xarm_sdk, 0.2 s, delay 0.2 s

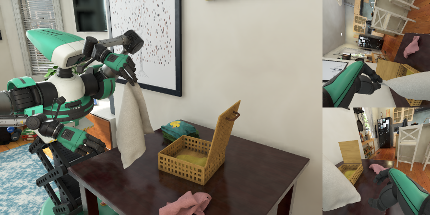R 520 -139 929, 7 71 -71, 100 0 10, 46, tips 15 16 125, 24 77 126, 6 77 126, -10 40 66, -22 39 59. L 525 58 1135, 30 58 -76, -95 22 -20, 0, tips 13 -39 125, 25 -48 125, 7 -47 125, -10 -43 56, -22 -42 51. Camera 1264 -603 1352, -63 71 -32, 75 66 -3
right.set_servo_cartesian([520.5, -138.7, 928.7, 172.3, -44.6, 95.4])
right.set_gripper_position(404)
right.move_thumb(14.7, 16.2, 124.7)
right.move_index(23.6, 77.0, 125.6)
right.move_middle(6.2, 76.7, 125.5)
right.move_ring(-10.3, 40.1, 66.0)
right.move_little(-21.6, 39.2, 59.0)
left.set_servo_cartesian([524.7, 58.0, 1134.9, -165.1, 38.2, -93.7])
left.set_gripper_position(0)
left.move_thumb(13.3, -38.6, 125.3)
left.move_index(25.0, -47.6, 124.8)
left.move_middle(7.0, -47.3, 124.6)
left.move_ring(-10.1, -42.9, 55.6)
left.move_little(-22.0, -42.1, 50.8)

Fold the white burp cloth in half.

right.set_servo_cartesian([520.5, -138.6, 928.7, 172.3, -44.6, 95.4])
right.set_gripper_position(405)
right.move_thumb(14.6, 16.0, 123.9)
right.move_index(24.3, 77.4, 125.5)
right.move_middle(6.3, 76.9, 125.6)
right.move_ring(-10.3, 40.0, 66.0)
right.move_little(-21.3, 39.4, 58.6)
left.set_servo_cartesian([526.0, 62.4, 1135.3, -164.9, 39.8, -107.2])
left.move_thumb(16.5, -59.9, 117.3)
left.move_index(21.4, -39.4, 121.8)
left.move_middle(5.2, -39.6, 120.7)
left.move_ring(-10.6, -42.4, 55.9)
left.move_little(-21.6, -42.1, 50.9)
